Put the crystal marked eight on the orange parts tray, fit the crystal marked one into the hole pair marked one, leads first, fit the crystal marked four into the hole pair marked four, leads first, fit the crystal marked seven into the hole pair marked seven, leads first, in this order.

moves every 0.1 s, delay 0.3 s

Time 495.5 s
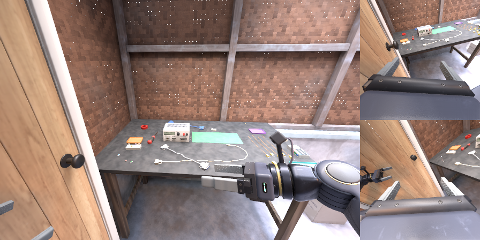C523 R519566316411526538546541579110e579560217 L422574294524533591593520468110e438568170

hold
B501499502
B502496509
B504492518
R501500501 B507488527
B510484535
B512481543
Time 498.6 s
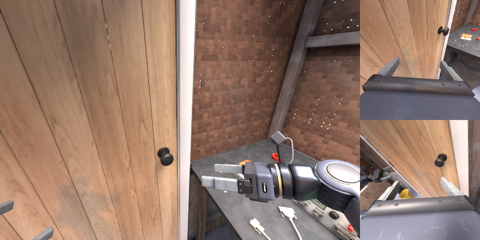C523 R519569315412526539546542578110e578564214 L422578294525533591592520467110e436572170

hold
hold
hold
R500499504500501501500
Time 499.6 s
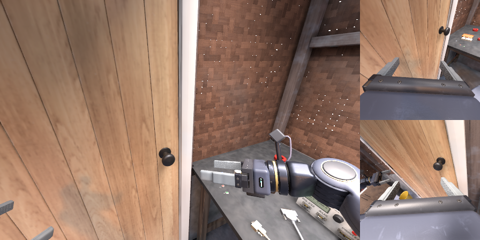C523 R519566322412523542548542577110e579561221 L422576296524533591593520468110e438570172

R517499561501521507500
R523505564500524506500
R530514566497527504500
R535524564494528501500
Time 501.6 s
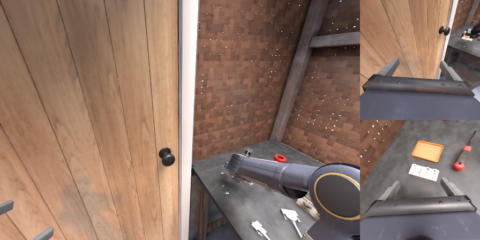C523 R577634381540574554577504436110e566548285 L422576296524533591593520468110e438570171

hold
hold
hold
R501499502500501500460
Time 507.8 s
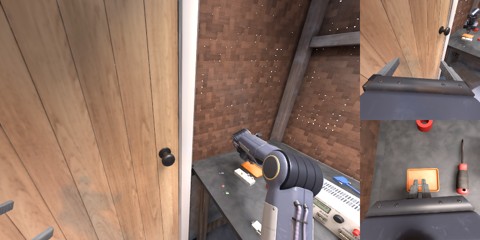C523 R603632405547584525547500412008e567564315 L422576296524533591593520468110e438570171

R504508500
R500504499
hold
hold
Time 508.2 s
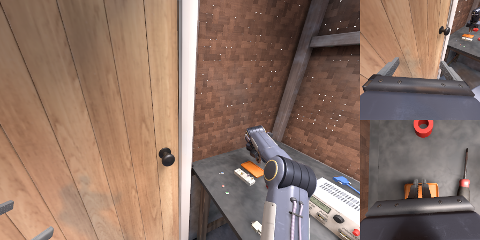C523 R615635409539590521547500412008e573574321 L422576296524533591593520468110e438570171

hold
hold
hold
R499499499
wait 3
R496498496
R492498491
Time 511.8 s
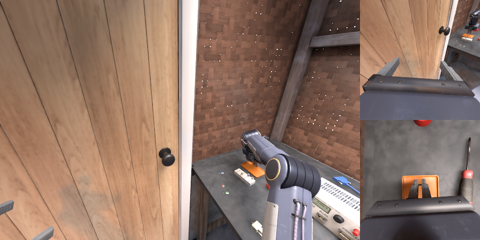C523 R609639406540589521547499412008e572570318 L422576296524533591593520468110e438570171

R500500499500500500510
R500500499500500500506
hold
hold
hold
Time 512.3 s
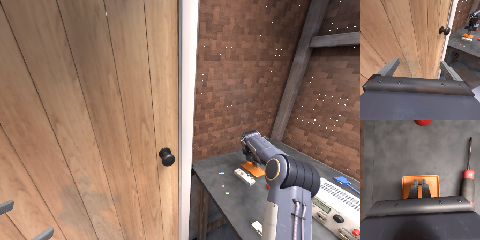C523 R609639406540589521547500412008e572570319 L422576296524533591593520468110e438570171

hold
hold
hold
R499495499
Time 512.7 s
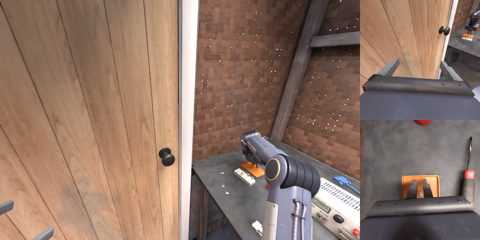C523 R609640406540589521547499412014e572570319 L422576296524533591593520468110e438570171

R499490498
R498485496
R495483492501500499500
R488488481503500495500
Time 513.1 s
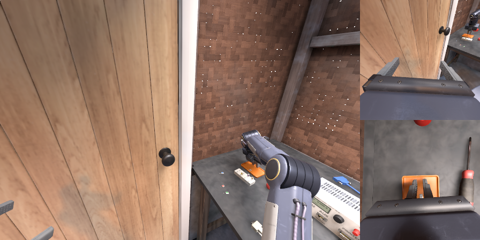C523 R609639406540589521547499412014e572570318 L422576296524533591593520468110e438570171

R481493470505499492500e486468468
R476496463505499491500
R475497461505500490500
R478500467505500491500
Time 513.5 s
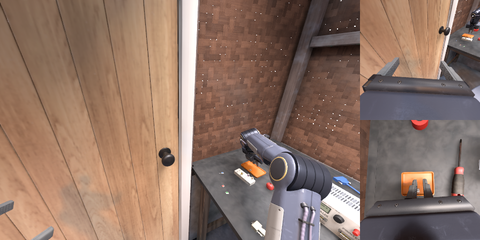C523 R605633400544587524548500412014e570565313 L422576296524533591593520468110e438570171

R484502475504500494500
R492505486501500497500
R496506494
R499505498
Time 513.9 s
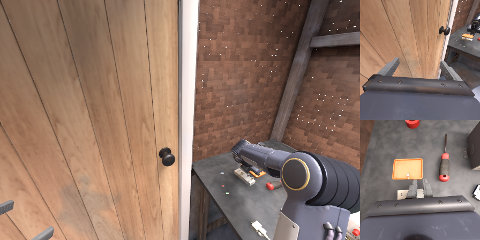C523 R596633386555578531549501413014e565553299 L422576296524533591593520468110e438570172

hold
hold
hold
hold
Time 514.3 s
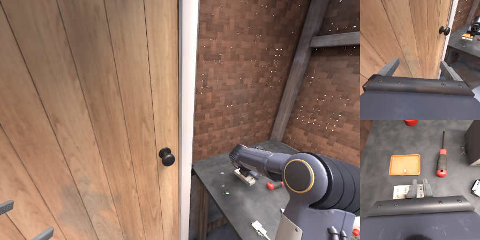C523 R594635383556577531549500413014e565552297 L422576296524533591593520468110e438570171

hold
hold
R501500500
hold
R500500499
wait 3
R500500499
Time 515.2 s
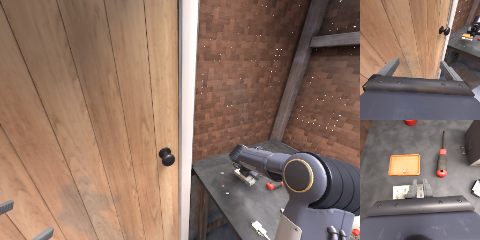C523 R594635383556577531549500413014e565552297 L422576296524533591593520468110e438570171

hold
R500501498
R500502499
R500503500
R500504500
R500505499
R500505499
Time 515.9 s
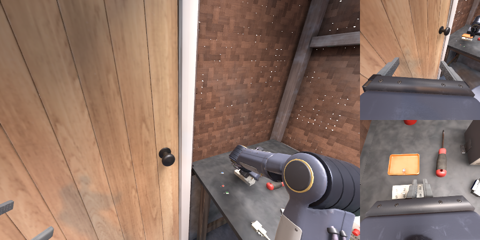C523 R594636383556577531548500413014e565552297 L422576296524533591593520468110e438570171

R500504499
R500503499
hold
hold
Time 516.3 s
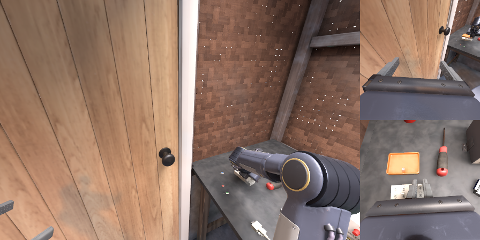C523 R594638383556577531549500413014e564552298 L422576296524533591593520468110e438570171

hold
R500500500500501500485
hold
hold
hold
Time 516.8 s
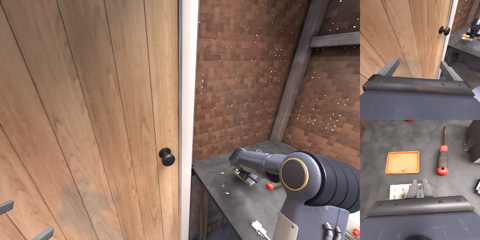C523 R594639383556577531548500413014e564552298 L422576296524533591593520468110e438570171

R500499499
hold
hold
hold
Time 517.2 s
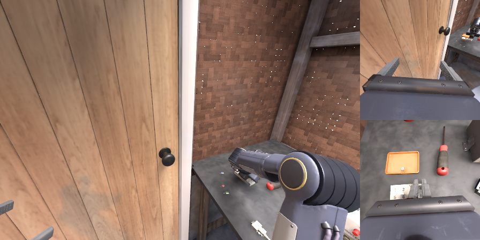C523 R594639383556577530548500412009e564553299 L422576296524533591593520468110e438570171

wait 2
R500496500
R500492500
R500488499
R499486500
R497485505
R493486512
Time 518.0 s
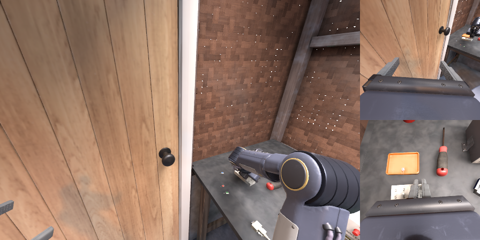C523 R594637383556577530548500412008e564552298 L422576296524533591593520468110e438570171

R487491525
R482498534
R483504531
R488507521
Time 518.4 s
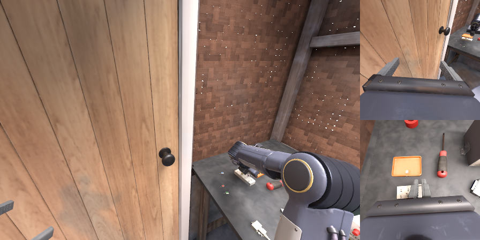C523 R593632385556577530548500412008e564552298 L422576296524533591593520468110e438570171

R494509511
R498508503
R500505500
R500501499
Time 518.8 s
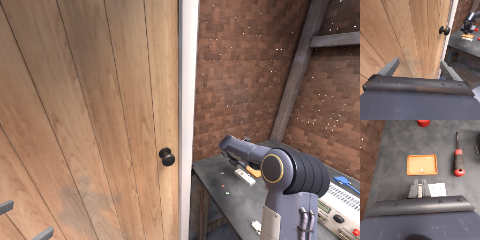C523 R586633398556577530547499412008e560557308 L422576296524533591593520468110e438570171

hold
hold
hold
hold
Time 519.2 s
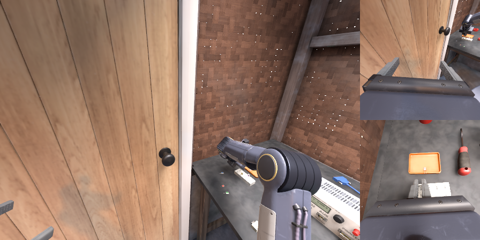C523 R586635399556577531548500412008e559558310 L422576296524533591593520468110e438570171

hold
hold
R500500499
R500501499
R501501499
R501501499
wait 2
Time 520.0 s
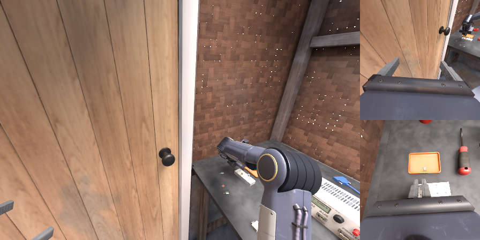C523 R586636399556577531548500412008e559558310 L422576296524533591593520468110e438570171

hold
R500501499
R500503499
R500504500
R500504500
R500504499
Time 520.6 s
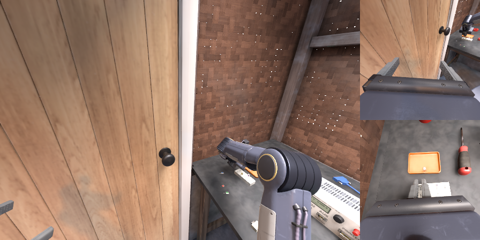C523 R586636399556577531548500412008e560558310 L422576296524533591593520468110e438570171

R500504499
R500503499
hold
hold
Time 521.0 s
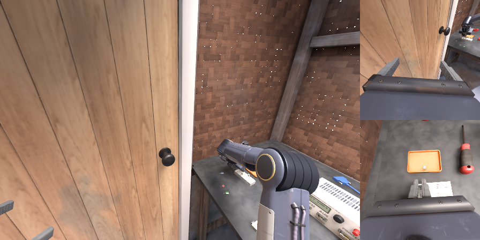C523 R586638399556577531548500412008e559559311 L422576296524533591593520468110e438570171

R500500499500500500510
hold
hold
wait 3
R500498500
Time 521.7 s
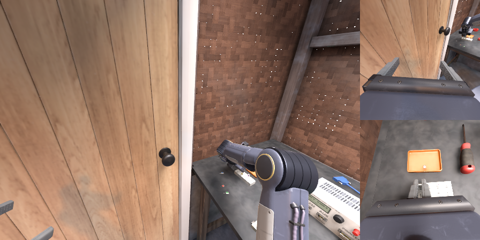C523 R586639399557577531548500412008e559559311 L422576296524533591593520468110e438570171

R500495500
R500492499
R500488497
R499486494
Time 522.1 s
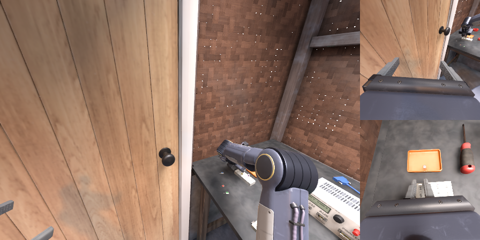C523 R586639399556577531548500412018e559559311 L422576296524533591593520468110e438570171

R497490486
R496496479501500499500
R497501483
R498504491
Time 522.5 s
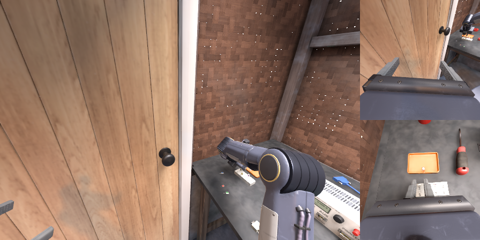C523 R586634397556577531548500412018e560557309 L422576296524533591593520468110e438570171

R500503497
hold
hold
hold
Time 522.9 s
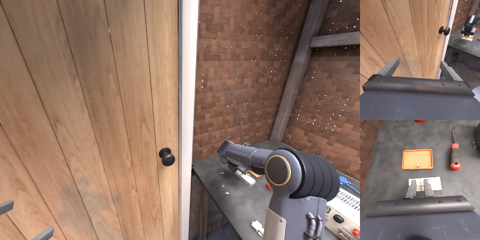C523 R584635391557576531548500412018e560554304 L422576296524533591593520468110e438570171

R500500499
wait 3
R500500499
R500501499500501500500
R500503499
R500504500
R500505499
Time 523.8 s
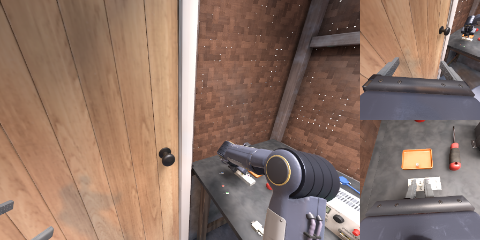C523 R584635391557576531548500412018e560554304 L422576296524533591593520468110e438570171

R500505499
R500504499
R500503500
R500502500
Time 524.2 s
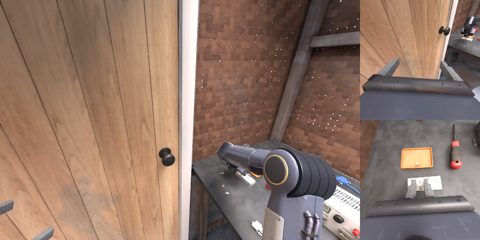C523 R584637391557576531547500412018e560555305 L422576296524533591593520468110e438570171

hold
hold
hold
R500499499500500500481
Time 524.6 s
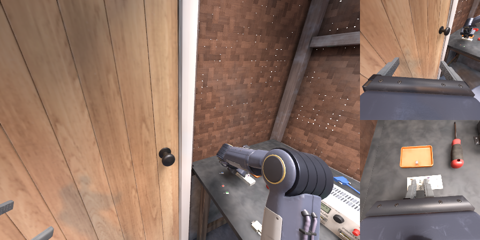C523 R584639391557576531547500412018e560555306 L422576296524533591593520468110e438570171

hold
hold
hold
hold
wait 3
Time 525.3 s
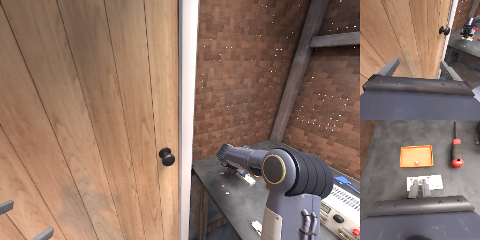C523 R584639391557576531547500412009e560555306 L422576296524533591593520468110e438570171

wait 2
R501496499
R500493499
R500490500
R500489499
R502487497
R506485494
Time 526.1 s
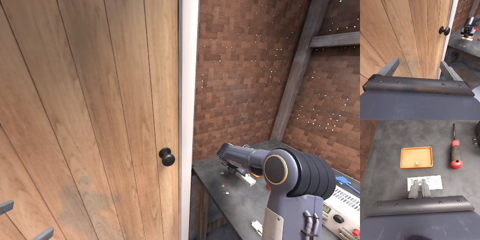C523 R584637391557576531547500412008e560555305 L422576296524533591593520468110e438570171

R516489487
R523496481
R521503482
R514507487
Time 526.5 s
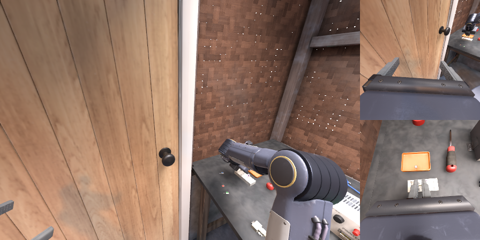C523 R586632389557576531547500412008e561554302 L422576296524533591593520468110e438570171

R507509493
R502508498
R500504500
hold
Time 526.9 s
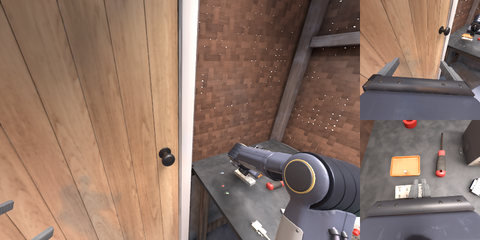C523 R594633383557576531547500412008e564552296 L422576296524533591593520468110e438570171

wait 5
R500500499
R501501499
hold
R501501499
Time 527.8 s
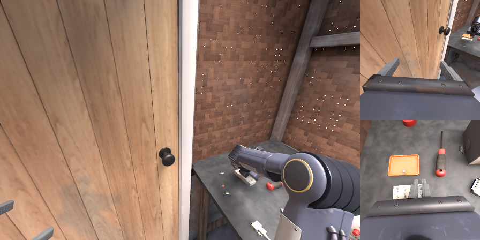C523 R594635383557576531547500412008e564552297 L422576296524533591593520468110e438570171

R500501499
hold
hold
R500501500
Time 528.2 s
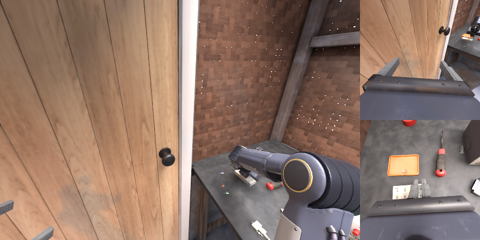C523 R595636383557576531547500412008e564552297 L422576296524533591593520468110e438570171

hold
hold
R500500500
R500499500
R500498500
hold
R500500499
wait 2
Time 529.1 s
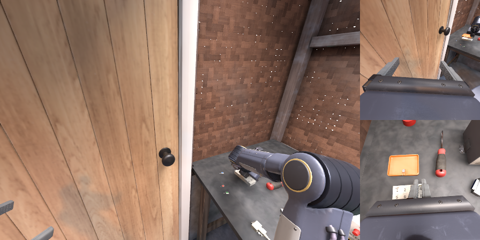C523 R595636383557576531547500412008e564552297 L422576296524533591593520468110e438570171

R500500500
R500501500
hold
hold
R500499499
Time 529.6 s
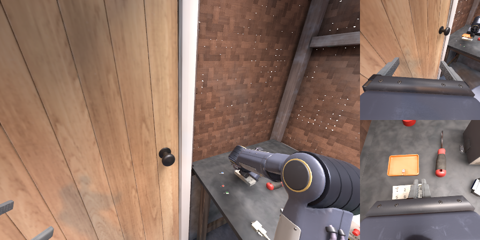C523 R595636383557576531547500412008e564552297 L422576296524533591593520468110e438570171

hold
R500500499
R500502499
R500504499
R500505500
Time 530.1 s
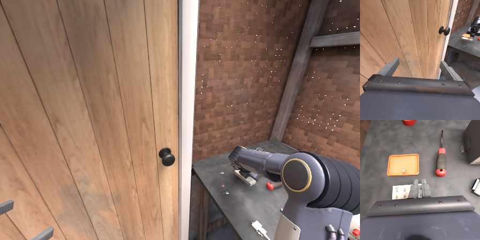C523 R595636383557576531547500412008e564552297 L422576296524533591593520468110e438570171

R500505500
R500504500
R500503499
hold
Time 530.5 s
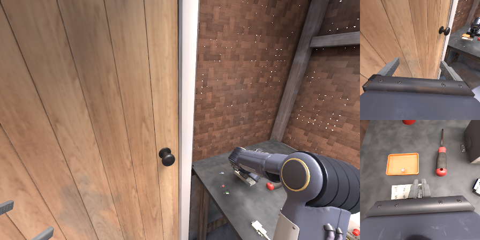C523 R595638383557576531547500412008e564552298 L422576296524533591593520468110e438570171

hold
R500500499500501500510
R500500499500501500506
hold
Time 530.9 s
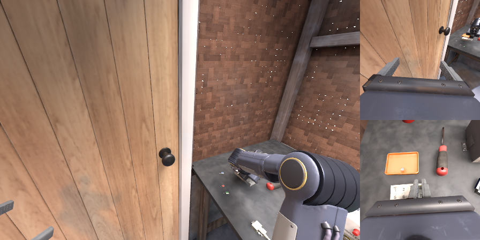C523 R595639383557576531547500412008e564553299 L422576296524533591593520468110e438570171

hold
R500500500
hold
hold
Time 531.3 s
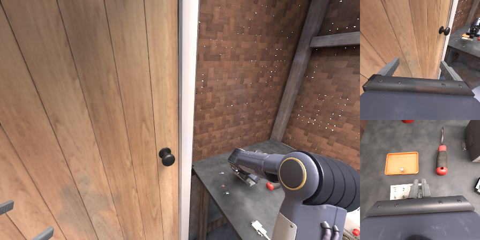C523 R595639383558576530546500411011e564553299 L422576296524533591593520468110e438570171

R500496499
R500492499
R499488501
R498488503
R495490509
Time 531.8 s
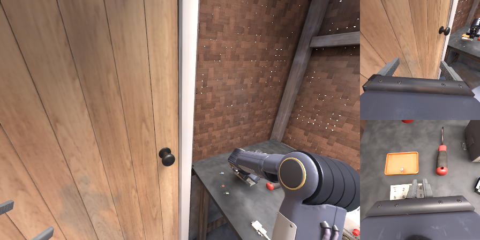C523 R595639383558576530546500411014e564553299 L422576296524533591593520468110e438570171

R492495515
R494501513
R497504506500499500500
hold
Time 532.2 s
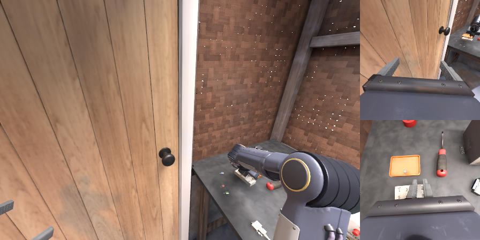C523 R594634385558576530546500411014e564552298 L422576296524533591593520468110e438570171

hold
hold
hold
hold
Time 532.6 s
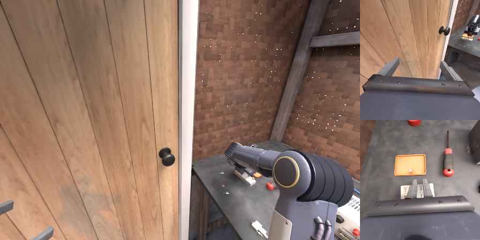C523 R592635388558576531547500412014e563554301 L422576296524533591593520468110e438570171

R500500500
R500501499
R500503499
R500504499
R500505499
R500505500
R500504500
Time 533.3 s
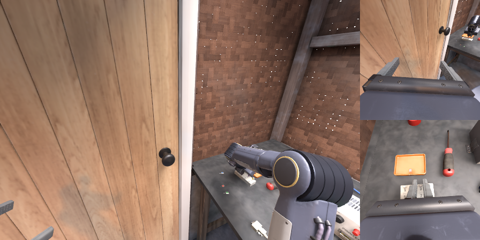C523 R592636388557576531547500412014e563554302 L422576296524533591593520468110e438570171

R500503500
R500502499
hold
hold
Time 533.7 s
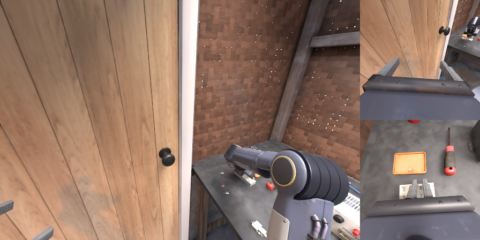C523 R592638388557576531547500412014e563554303 L422576296524533591593520468110e438570171

hold
R500499499500500500485
hold
hold
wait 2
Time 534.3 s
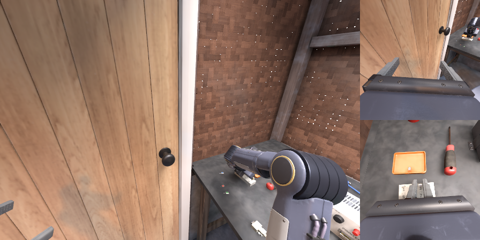C523 R592639388558576531547500412014e563554303 L422576296524533591593520468110e438570171

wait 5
R500496500
R500492500
R500488500
R499487499
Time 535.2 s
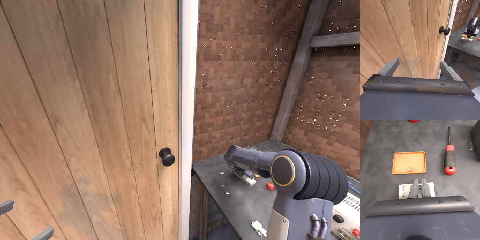C523 R592639388558576531547500412008e563554303 L422576296524533591593520468110e438570171

R492489495
R486494492
R489501493
R496505496
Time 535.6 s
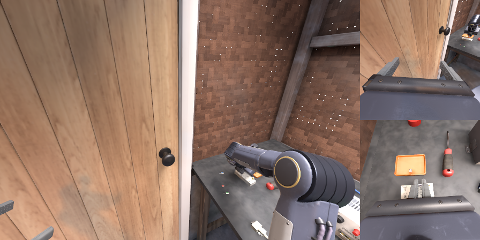C523 R591634388558576531547500412008e563554301 L422576296524533591593520468110e438570171

R499505499
hold
hold
R500499499
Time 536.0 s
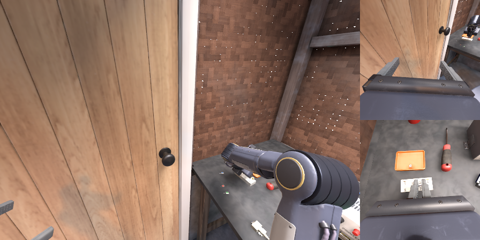C523 R588635386557576531547500412008e562553299 L422576296524533591593520468110e438570171

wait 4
R500500499
R500501499500499500500
hold
R500501500
hold
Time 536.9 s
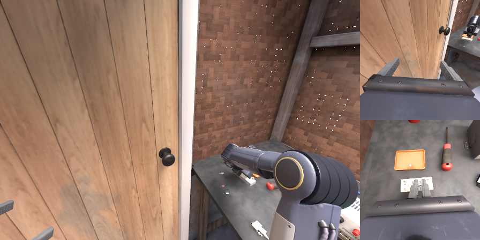C523 R587635386557576531547500412008e562553300 L422576296524533591593520468110e438570171

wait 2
R500501499
R500503499
R500506499
R500500500500500500500
